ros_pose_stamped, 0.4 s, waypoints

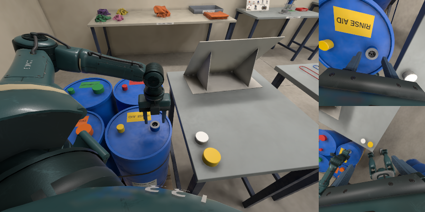R 414 46 478, 0 0 -100, 0 -100 0, 110. L 372 311 54, 0 0 -100, 70 -71 -1, 58. Base. Head 40 44. Camera 92 53 499, 55 46 -69, 64 -77 0
right_pose: {position: {x: 0.4138, y: 0.0458, z: 0.4778}, orientation: {x: -1.000, y: 0.000, z: 0.000, w: 0.000}}
right_gripper: {position: 0.1100}
left_pose: {position: {x: 0.3719, y: 0.3113, z: 0.0538}, orientation: {x: -0.925, y: -0.380, z: 0.002, w: 0.002}}
left_gripper: {position: 0.0585}
base: {forward: 0.0000, left: 0.0000, turn_left: 0.000}
head: {pan: 0.698, tilt: 0.767}

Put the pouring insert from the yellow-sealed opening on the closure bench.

right_pose: {position: {x: 0.4136, y: 0.0460, z: 0.4782}, orientation: {x: -1.000, y: 0.000, z: 0.000, w: 0.000}}
left_pose: {position: {x: 0.3721, y: 0.3108, z: 0.0401}, orientation: {x: -0.923, y: -0.385, z: 0.002, w: 0.003}}
base: {forward: 0.0001, left: 0.0000, turn_left: 0.000}
